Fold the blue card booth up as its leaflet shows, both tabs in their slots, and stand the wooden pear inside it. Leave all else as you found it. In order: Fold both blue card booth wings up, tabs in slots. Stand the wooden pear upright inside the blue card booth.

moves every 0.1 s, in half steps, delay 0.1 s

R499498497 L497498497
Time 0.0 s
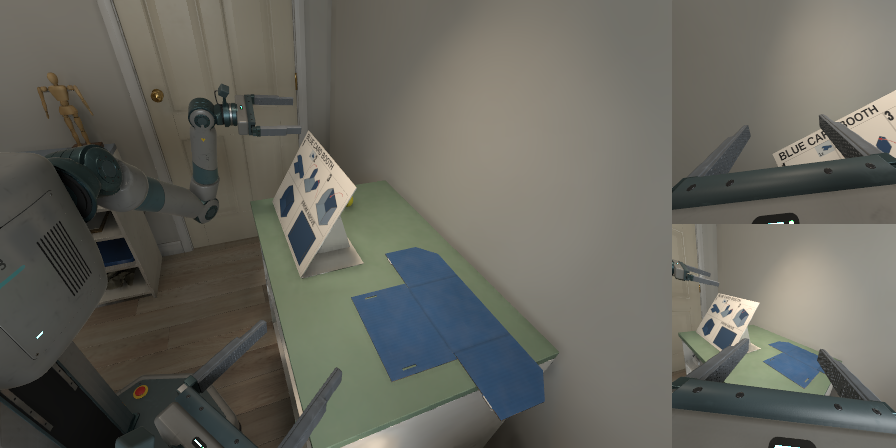C536 R489604313555507583583498445128e416676264 L472573489595507530525534410128e384649476

R499494497 L499494497
R499484497e500486500 L498482499e500486500
R496468498e499470502 L498466499e500470500
R496450498e499452502 L496448498e500452500
R496436498e507440499 L497434497e502438505
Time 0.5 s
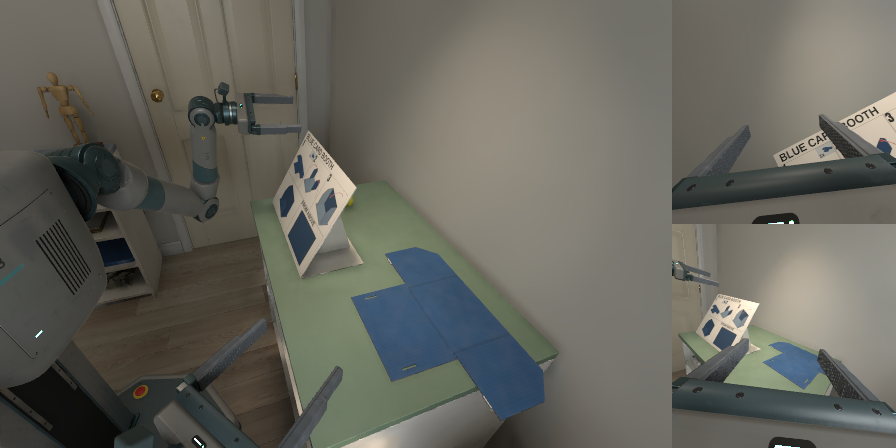C536 R489603313555507583583498445128e416675263 L472571490595507530525534410128e384647476

R497428497e512436497 L497428497e505430509
R499432497e510436498 L499430497e504434506
R499436497e504440500 L499434497e501438503
R498440499e499442502 L497438497e501442498
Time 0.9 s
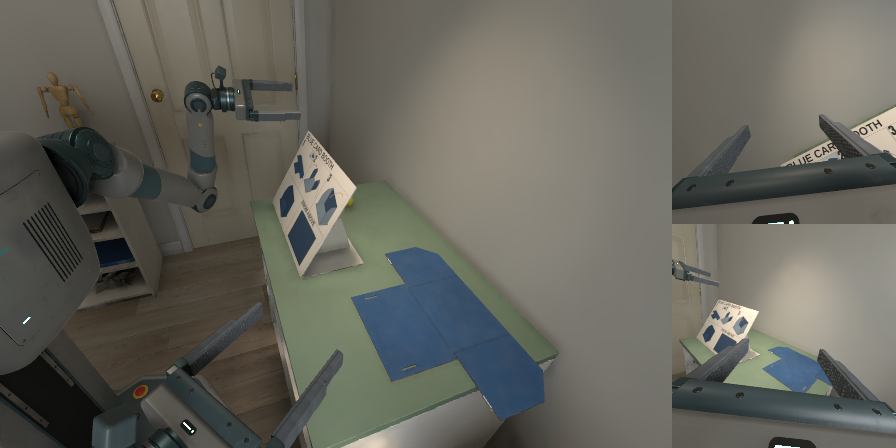C536 R489591313555507583583498445128e418663263 L472560490595507530525534410128e385635477

R498438499e500440500 L496438498e500442500
R497440497e497442501 L496440498e501444498
R497438497e500442500 L496438498e500442500
R497440497e499442502 L497438497e501442498
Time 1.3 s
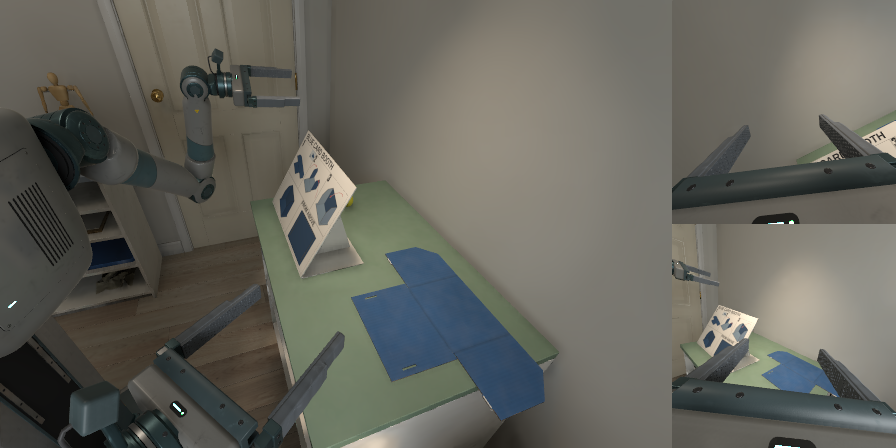C536 R489583314555507583583498445128e418656263 L471552490595507530525534410128e385628477

R499440497e499442502 L497438497e501442498
R499448497e491446505 L499446497e499450493
R499460497e485456504 L499458497e497462488
hold
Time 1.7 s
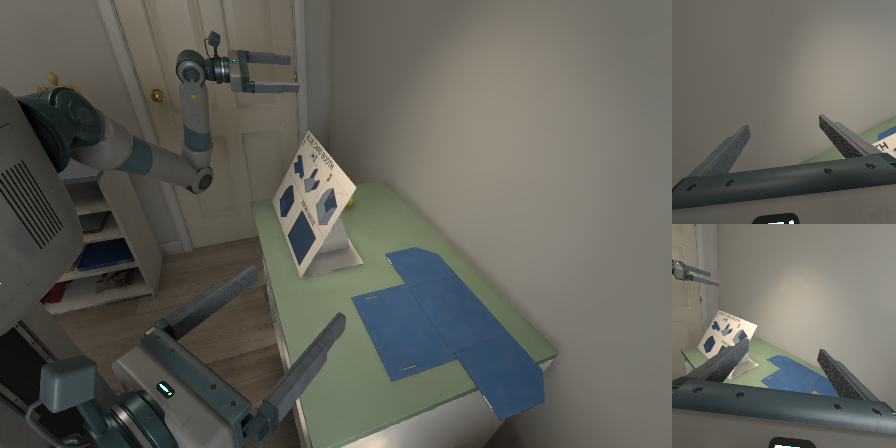C536 R489574313555507583583498445128e418647263 L471543490595507530525534410128e385619477

hold
hold
hold
hold
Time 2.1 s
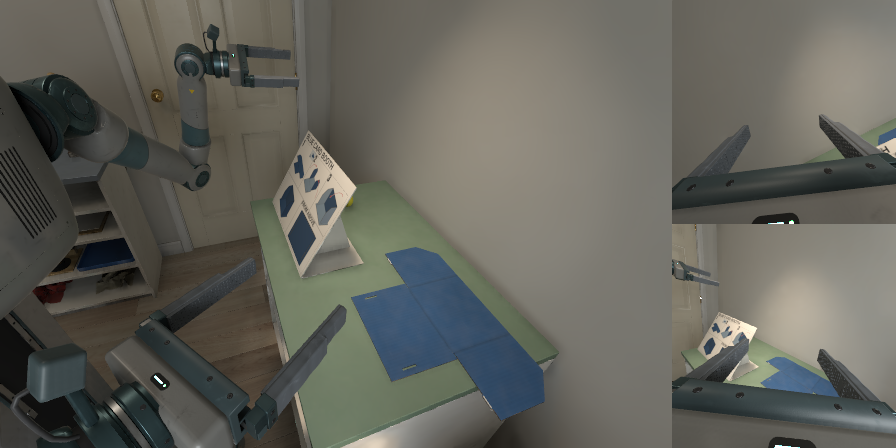C536 R489572313555507583583498445128e416644263 L472541490595507530525534410128e384617476

B505498505
B516493516
B531487531
B544483543
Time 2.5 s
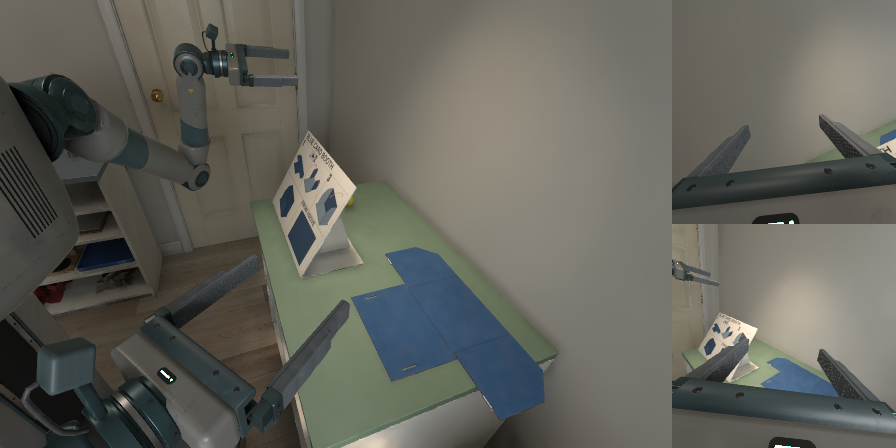C536 R492571316553507585585498447128e425643264 L470540492594507532528534410128e384616475

B553480551
B556479554
R497498501 B553480553
B545483546
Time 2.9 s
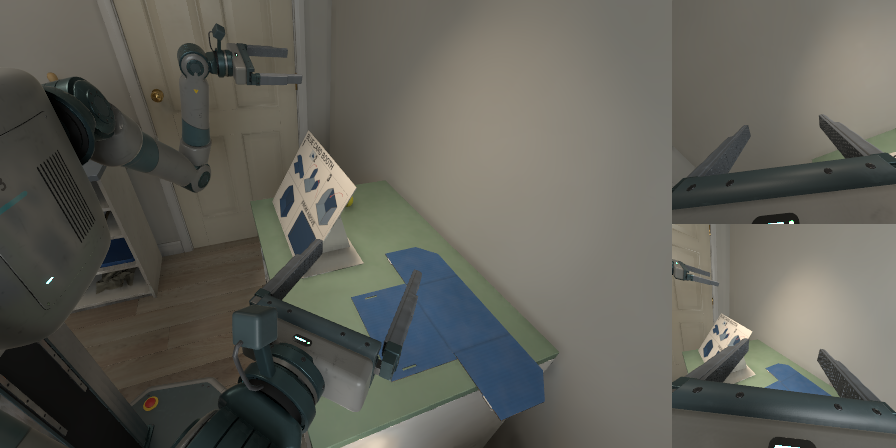C536 R518572330540507591592499460128e458643269 L470540500589507546541535415128e386616471

B533487534
B519493519
hold
hold
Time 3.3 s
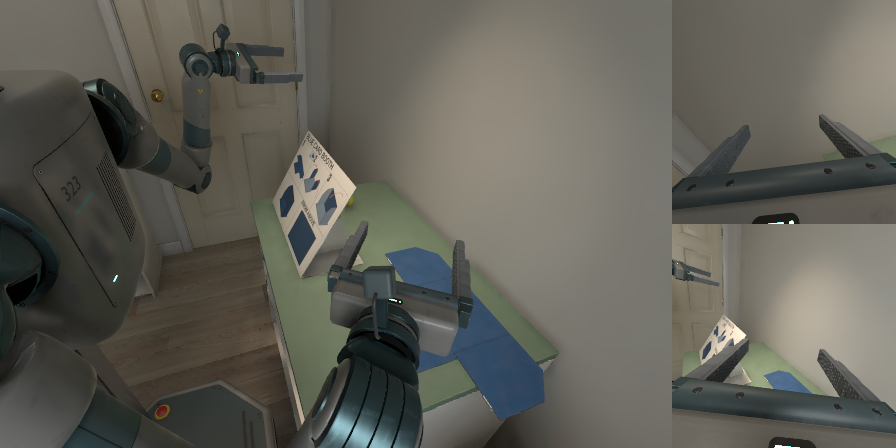C536 R530572340532507594595499468128e471643273 L468540506585507553548534419128e386616470

hold
hold
hold
hold
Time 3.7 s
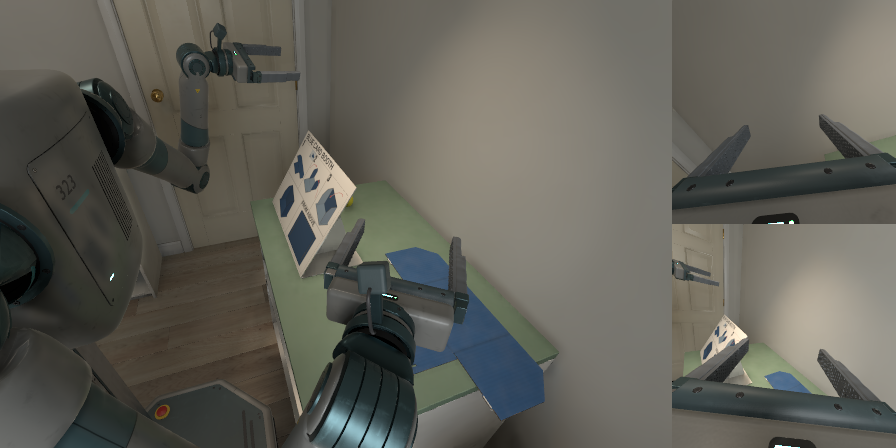C536 R528571340532507594595498468128e471643273 L466540506584507553548534419128e386616470

hold
hold
hold
Le473492504
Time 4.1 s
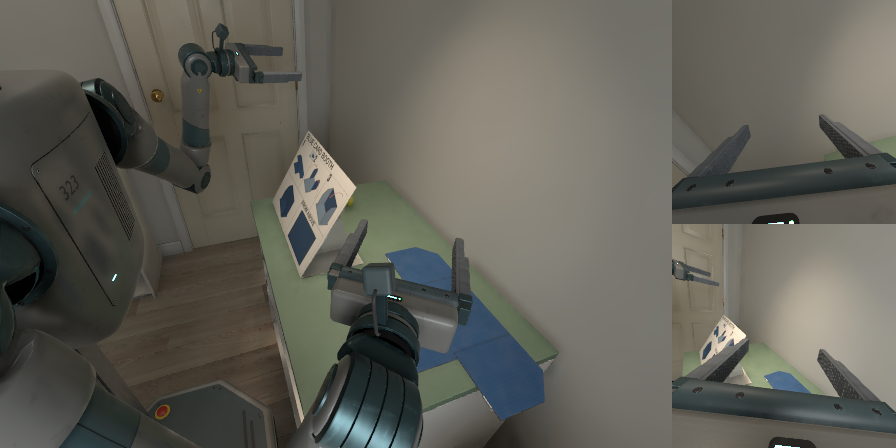C536 R529572340532507594595498468128e471643273 L467540506584507553548534419128e386616470

Le446480510
Le422470515
Le414464516
Le413460513
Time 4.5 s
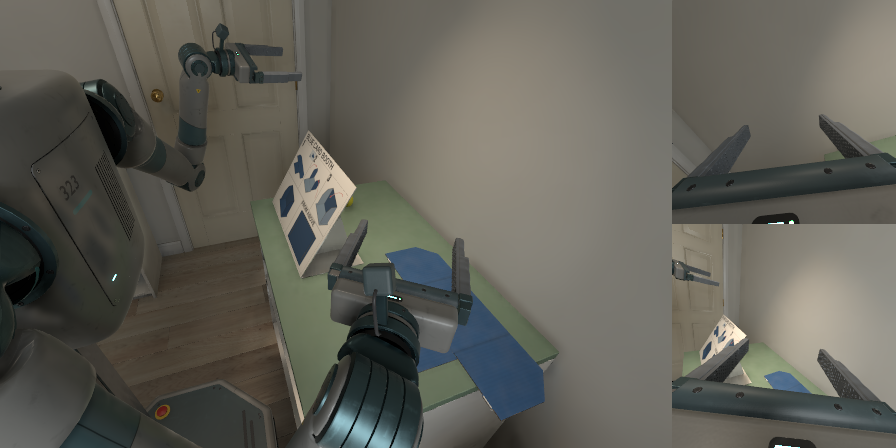C536 R529572340532507594595498468128e471643273 L467540506584507553548534419128e380614471

Le416456512
Le420454511
R500500497 Le423452510
Le427448511
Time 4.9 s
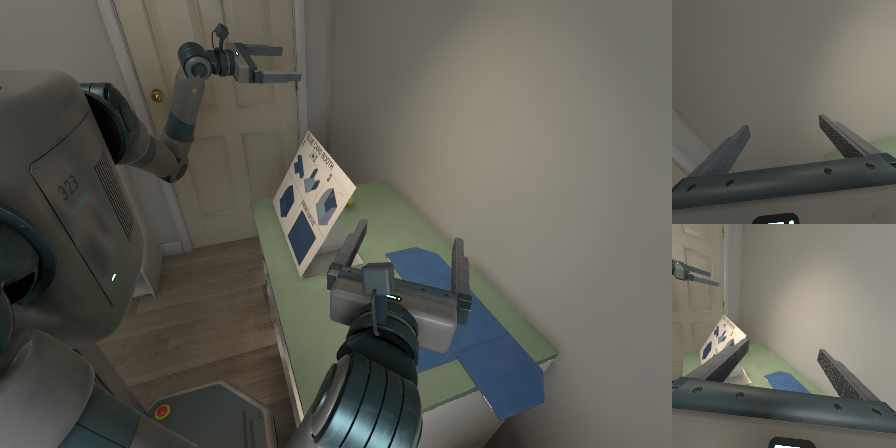C536 R529572340532507594595498468128e471643273 L467540506584507553548534419128e367608474

Le431448509
Le443452508
hold
hold
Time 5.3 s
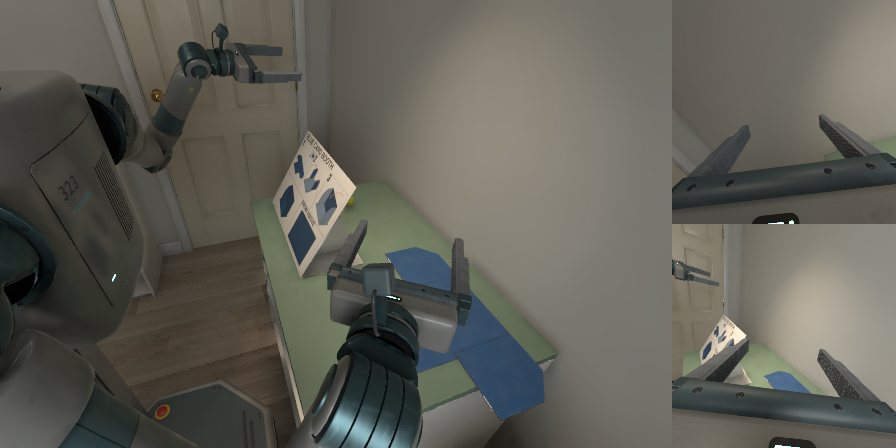C536 R529572340532507594595498468128e471644273 L467540506584507553548534419128e356600475

hold
hold
hold
R504502495498500506460 L514502486504510498460
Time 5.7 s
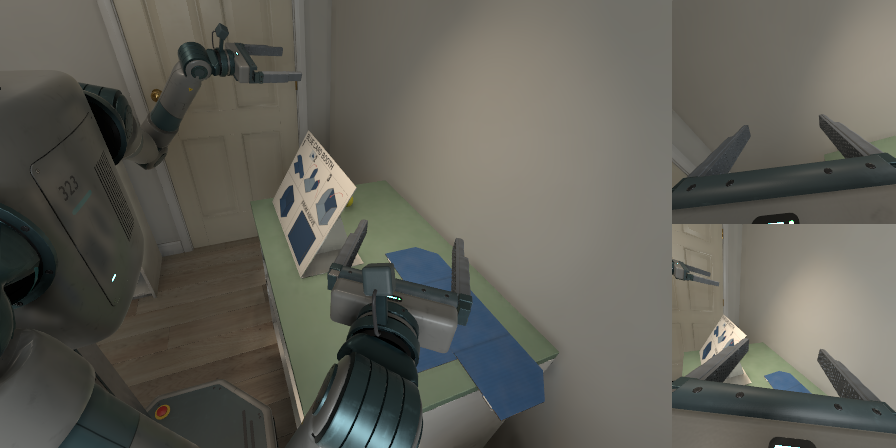C536 R529572340532507594595498468128e471644273 L467540506584507553548534419128e354598476

R509506492494498511460 L531506474507522495460
R519512489491496518460 L552516460509534492460e489522481
R524516489490496523482 L567522451507544491489e488516483
R530520488487496526500 L579528443503550490500e486502492
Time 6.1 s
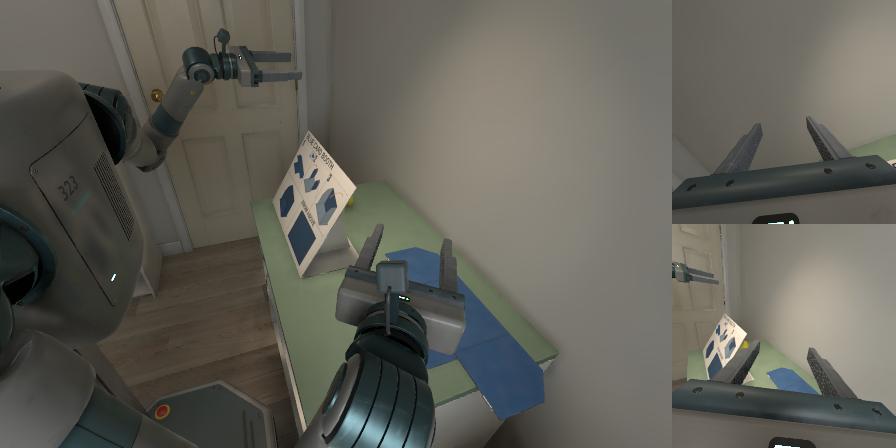C536 R531573339530512595595503469085e474642272 L472542502590504543539536415081e353600474

R532520489486496527500 L583530441499552492500e488482506
R534522489485496529500 L585534438492552494500e491460521
R537524489484498530500 L585534438487552497500
R540526488482498529500 L585536438480550502500
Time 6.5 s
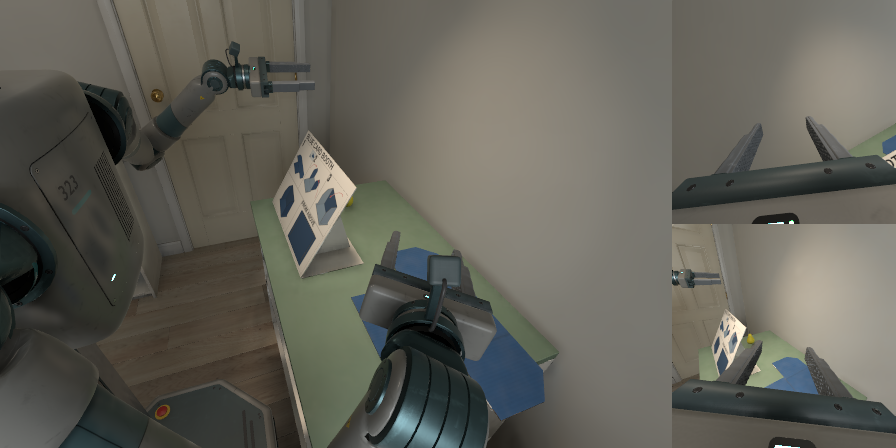C536 R536576338526523594594515471080e481638268 L485547493598500517516534407081e351599474

R541526487482500529500e553460463 L585536438475548506500
R543524488482500529500e551456449 L583536438473546509500
R546526488482502529500e548456449 L581536437470542512500
R547526486480504528500e547456460 L578536437469540516500
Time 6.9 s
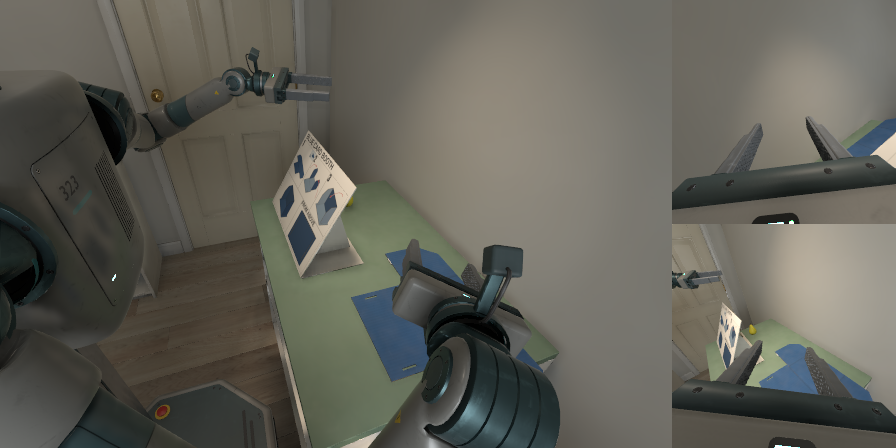C536 R542581337520535591591528469080e489632263 L499553483600504491490521403081e354587481

R550528486480506528500e545454459 L574538436468538521500
R548528487481506523500e542454457 L566536443470534522500e572440542
R547526486483508522500e538458459 L558534446473528522500
R544526486484508518500 L554534448475526521500
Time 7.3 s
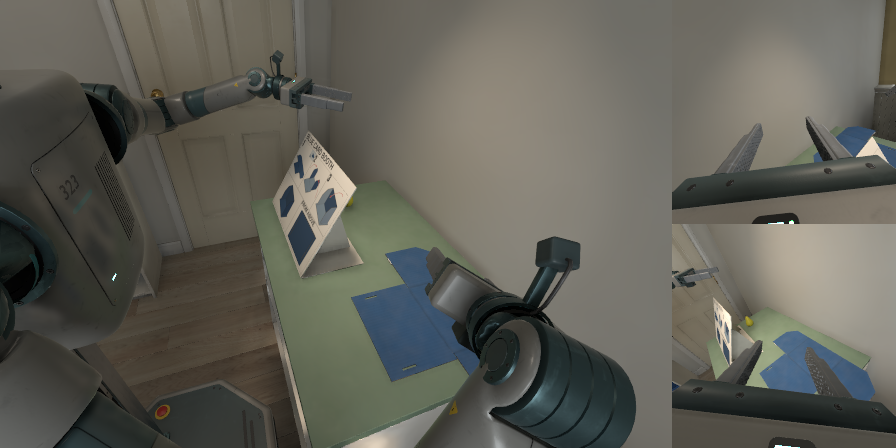C536 R550585335516547587585538464080e496625256 L511560474595511470470503405081e363576489

R544526486484510518500 L554536445474524523500e594528511
R547528486482512516500e529464480 L559542442474524526500e607550503
R552532485482516516500e531458468 L566550433474524530500e621552499
R556536484480518515500e529458470 L573558425474522536500e628542497
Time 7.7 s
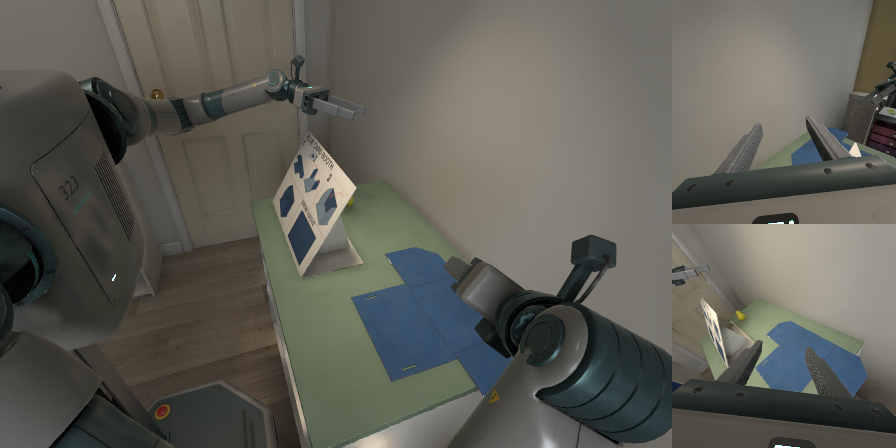C536 R557590333516556581579542456080e501620252 L519566466588518456459485410081e376577491

R558540482479520514500 L577566416476520543500e633532493
R556540481477522513500 L580574413481516546500
R553542481477524510500 L578584411489508550500
R552544480475524509500 L577592410495502552500
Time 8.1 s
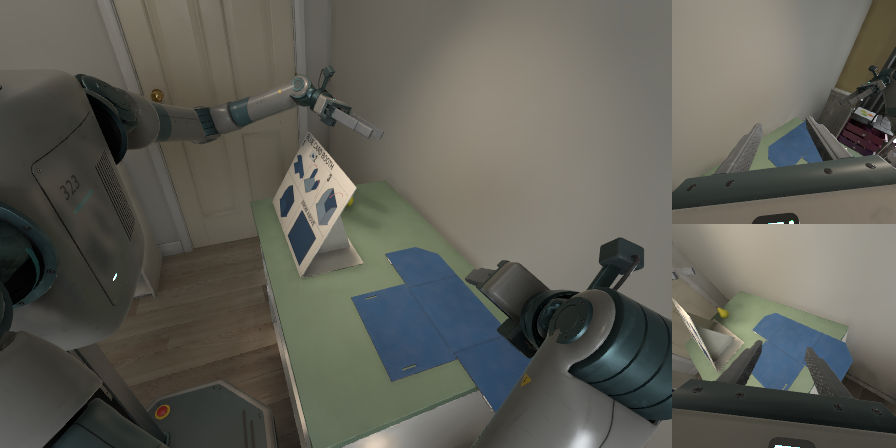C536 R566596331519566573570543443080e505614248 L531577454578530444455465418081e395583490

R549546480475524506500 L571594414502496552500
R547546479475524506500 L566596420507490552500
R545548479475522506500 L560594425514486550500
R543548478473522504500 L553592433521482547500
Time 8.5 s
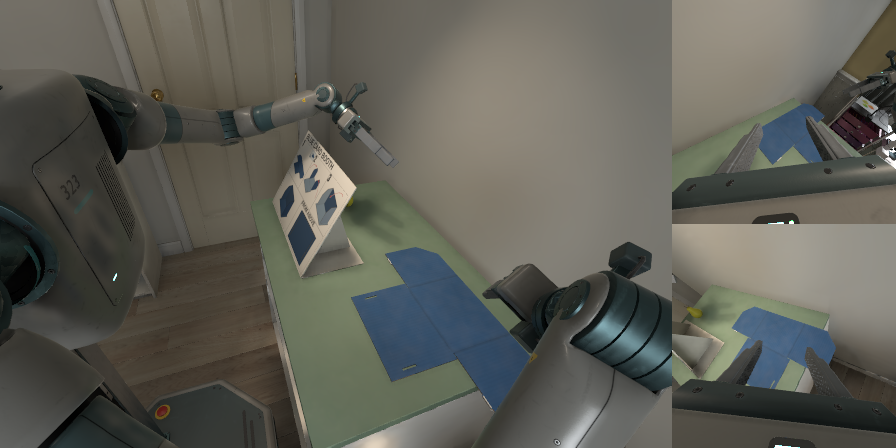C536 R574604328524576561560537430080e508610249 L542592440567551446467454417081e414583487

R540550478473520504500e519478505 L546586439525480546500
R539552477472520503500e519472495 L541582445528478542500
R537554476472520503500e521470496 L535576449530476539500
R536554475470518502500 L533572452531474538500
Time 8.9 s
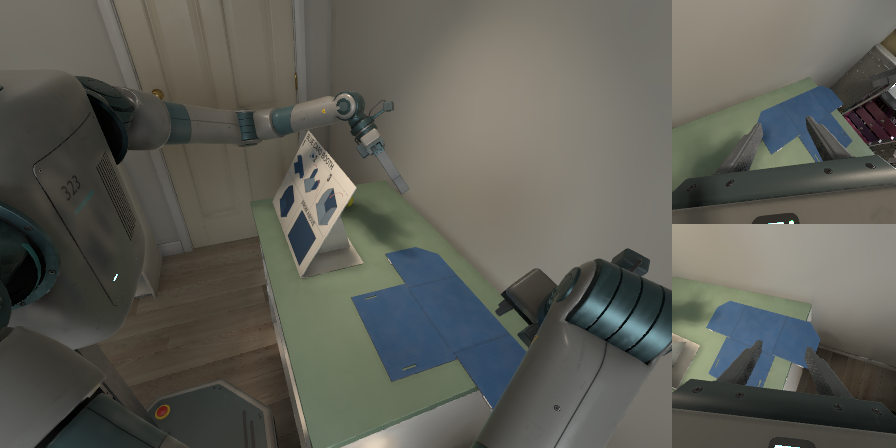C536 R581612325527584546551528419080e511607249 L550606431557572460487460409081e431582482

R533552475470516502500 L529570457534474535500
R529548477473514502500e518476512 L527566460534474535500
R523542480476510501500e518474506 L523562465534474532500
R518536481479508501500e519472502 L519554467532476528500
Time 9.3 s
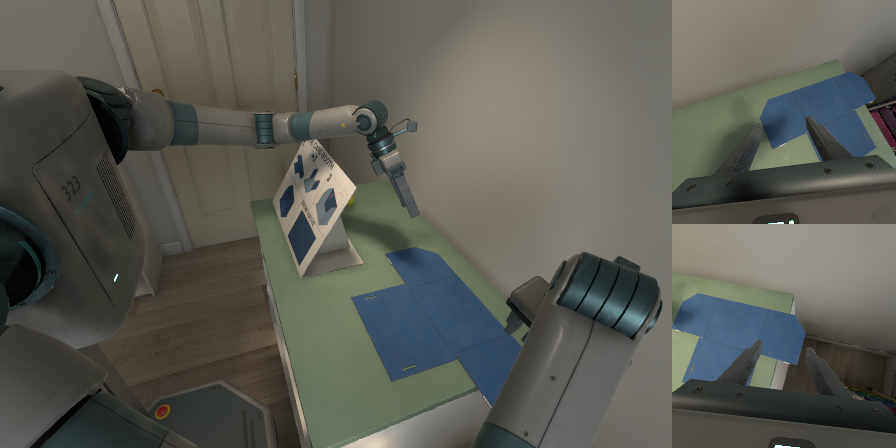C536 R586620321529591530544516411080e514603250 L555618424546587481506476403081e447580474

R514528483483506502500 L514542473527480521500
R510520487486506502500 L509532479520484516500
R506512492 L504518488513490510500
hold
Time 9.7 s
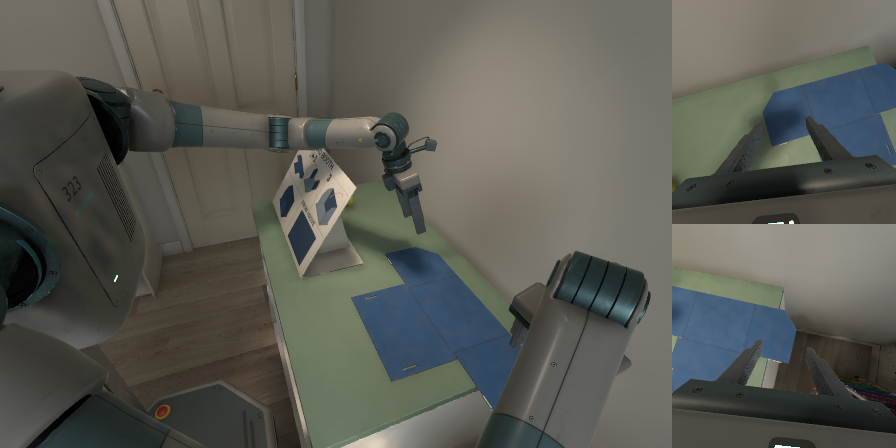C536 R589625318529594521540508409080e516600250 L557625420536593498518491402081e460579464

L498500499503498502500
hold
hold
R497498500
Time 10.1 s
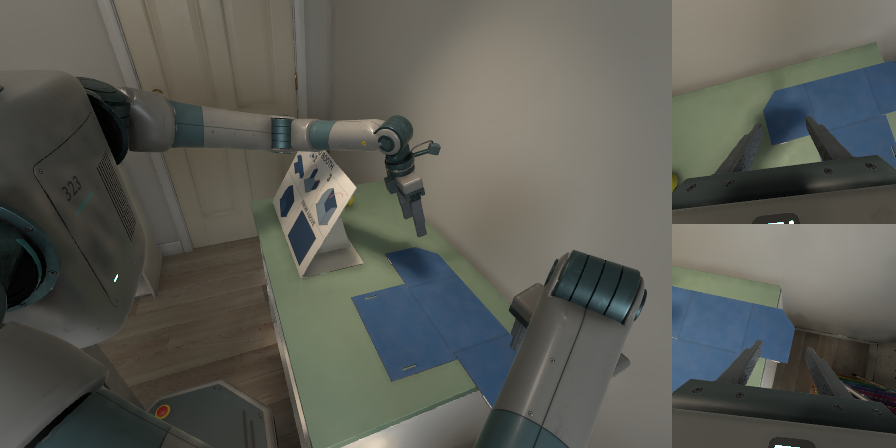C536 R589626318529594519539507408080e516599250 L557625419535594501520493402081e462579462

hold
hold
hold
R494496501 L496496499
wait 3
L497498500
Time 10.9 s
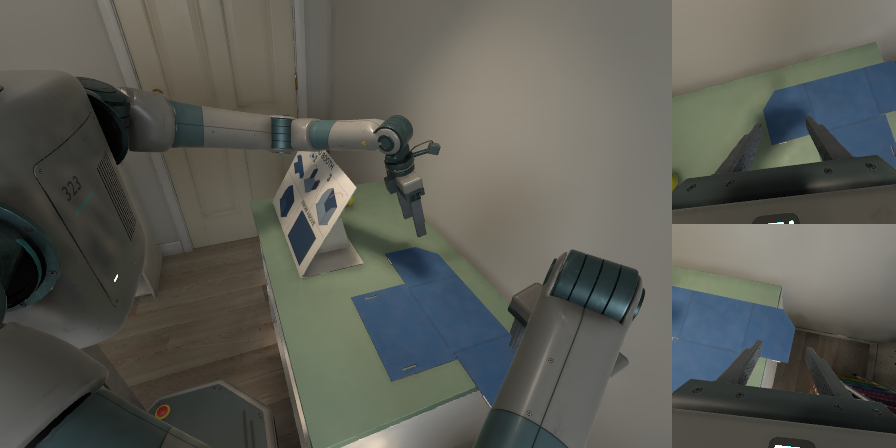C536 R589625318529594519539507408080e516600250 L557625419535594501520493402081e462579462

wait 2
Le503494500
Le504470508
Le505446517
Le504430521
Le505424519
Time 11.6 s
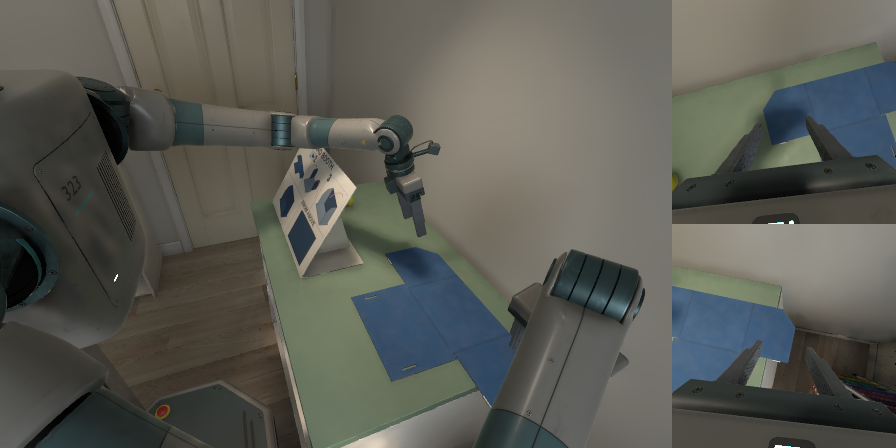C536 R589625318529594519539507408080e516599250 L557625419535594501520494402081e462575463

Le509420515
Le510420510
Le511420506
Le512420502
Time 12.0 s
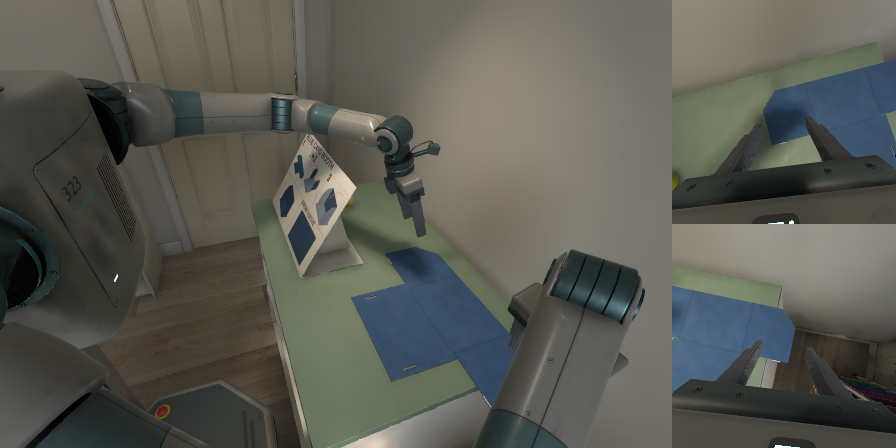C536 R589626318529594519539507408080e516600250 L557625419535594501520494402081e463563466

Le511422499
Le515420494
Re502502507 Le514420488
Le514418486
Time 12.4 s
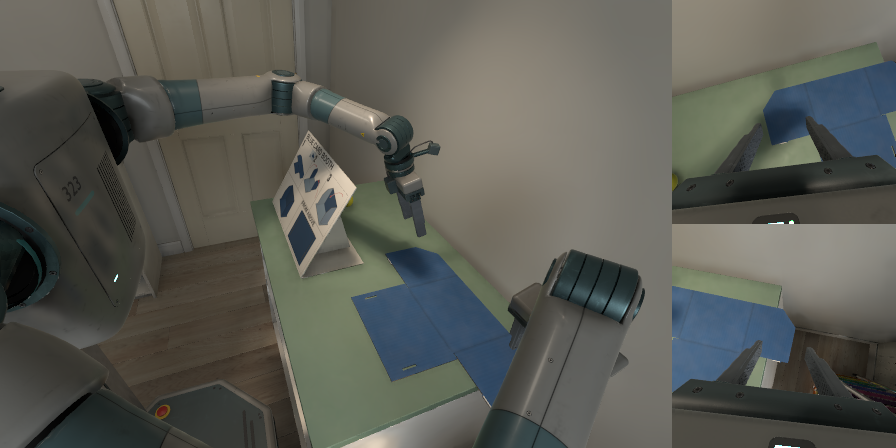C536 R589626318529594519539507408080e516600250 L557625419535594501520493402081e464550467

Le512428484
hold
hold
hold
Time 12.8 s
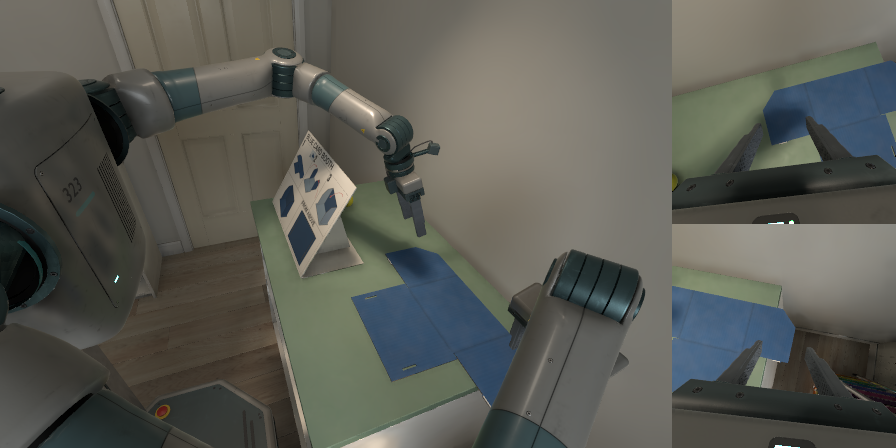C536 R589625318529594519539507408080e516600250 L557625419535594501520493402081e465538465

hold
hold
Re502490497
Re509472482
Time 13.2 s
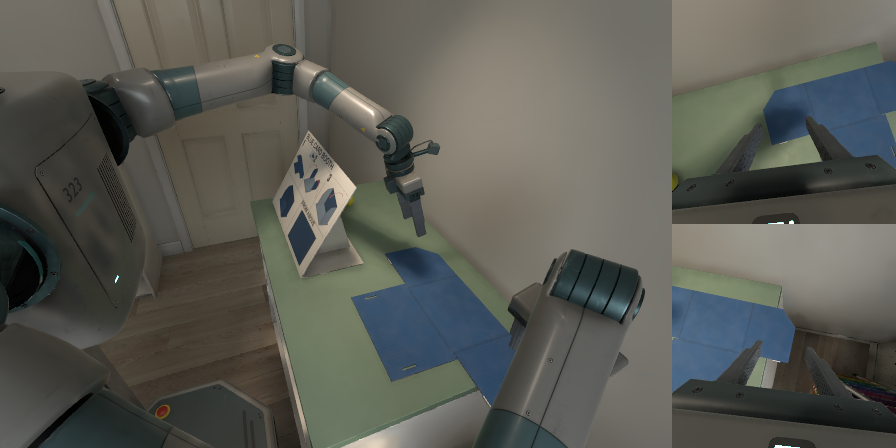C536 R589625318529594519539507408080e516600250 L557625419535594501520493402081e466538465

Re515456468
Re518444458
Re518440458
Re518436461
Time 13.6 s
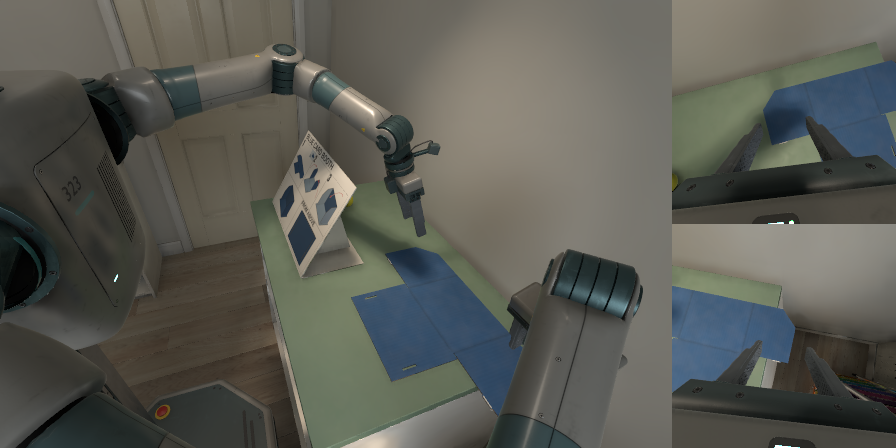C536 R589625319529594519539506408080e518595246 L557625419535594501520493402081e466537465

Re517434462
Re518432468
Re517432472
Re513446480
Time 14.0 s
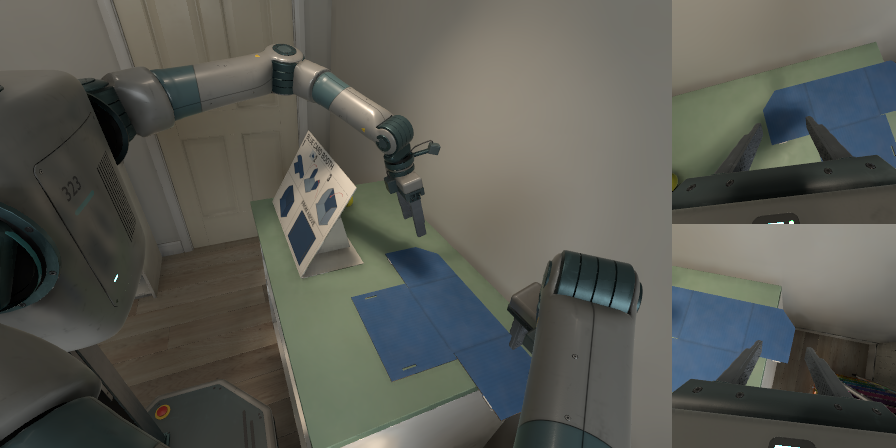C536 R589626319529594519539506408080e520585240 L557625419535594501520493402081e466537465

hold
hold
hold
hold
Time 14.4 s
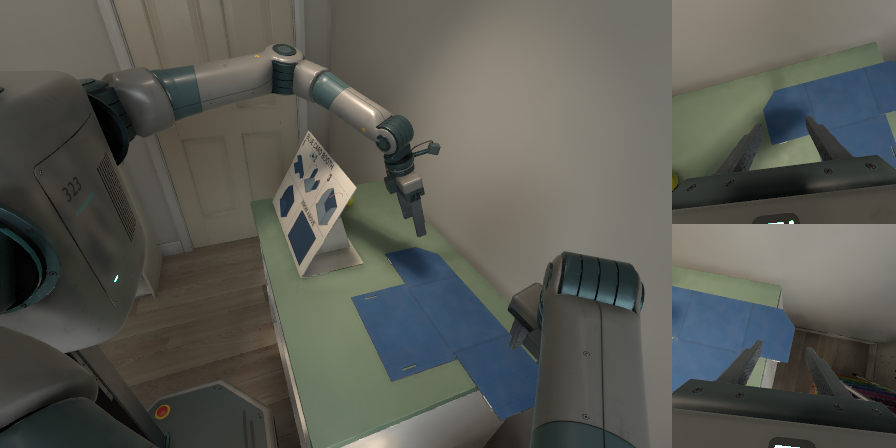C536 R589625318529594519539507408080e521578236 L557625419535594501520493402081e466537465

R497500500 L497500500
R499516504498498506500 L498516503498500506500
R499536507493498512500 L498536506497500513500
R503558512489496520500 L498558509495500522500
R505574517487496526500 L498576512493500528500
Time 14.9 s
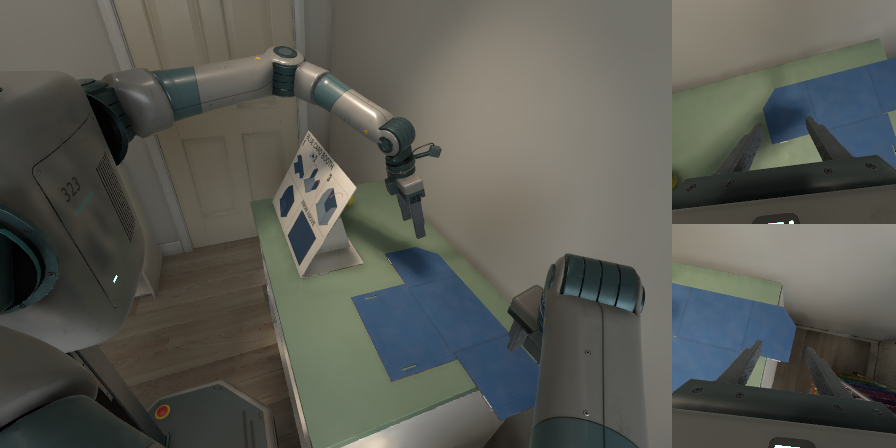C536 R589629319525595518540507409080e522578238 L557628420531595500520493402081e466539464

R506588518485496532500 L498590516493500535500
R503594518484496533500 L496598518491500537500
R502594517484496530500 L494598513491502534500
R500590513487496526500 L495592509493502528500
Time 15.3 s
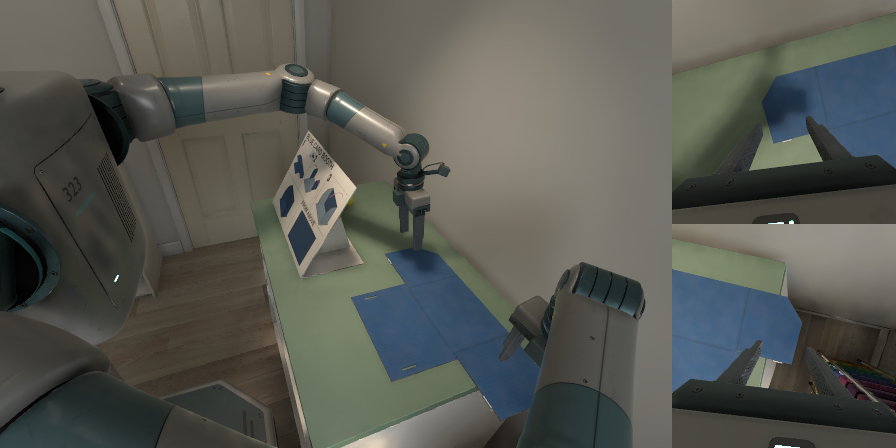C536 R590642322508599511541507409080e525580250 L557642422513599496521494403081e472547458

R498580509 L495580506
R499566504495498509500 L496566505498500509500
R497550500 L496550502
R497534500 L497534500
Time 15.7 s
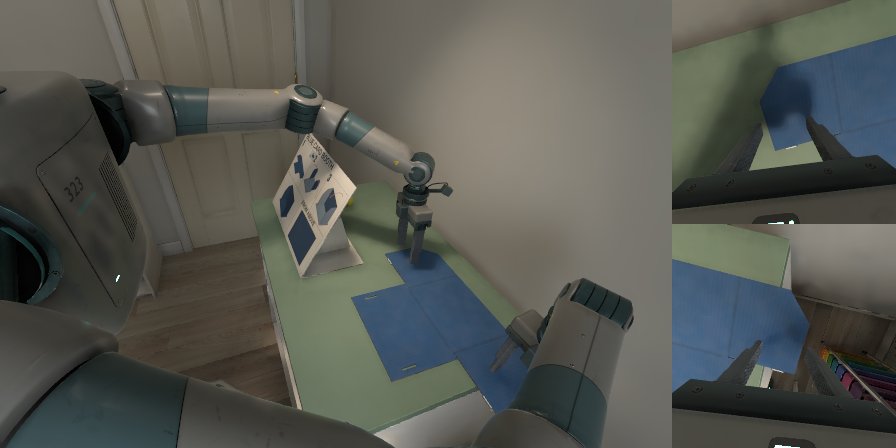C536 R591655323498600507542507409080e526583262 L557655424503600494521493403081e477558451

hold
L497508500
L497504500500500500500
R498500499
